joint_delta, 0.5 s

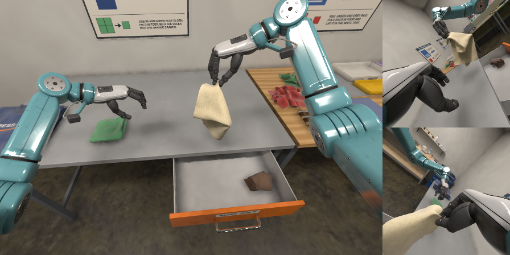R joints 73 21 -25 70 84 -94 -44, 569 -128 1154, 5 26 -97, 18 95 26, 0, tips 21 33 125, 22 50 126, 5 44 124. L joints 54 24 -22 73 85 -74 -53, 596 142 1035, 16 -39 -91, -34 84 -42, 49, tips 15 -15 124, 21 -79 125, 4 -79 126. Torso joints 349. Base. Head -6 46. Camera 134 -8 1406, 69 -7 -72, -10 -99 0

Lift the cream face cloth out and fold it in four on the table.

R478500501559509494528500t499541479i495472484m500491493 L539476472450487469566501t500500500i500500500m500500500 E500500
